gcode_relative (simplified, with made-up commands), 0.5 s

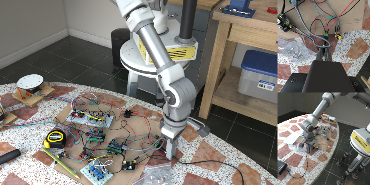R 104 546 12, 0 0 -100, -78 -63 0, 8. Camera 313 984 625, -18 -77 -62, -97 22 1

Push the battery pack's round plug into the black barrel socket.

G91 G1 X1.8 Y-2.1 Z0.0 A0.0 B0.0 C0.0 S0.0
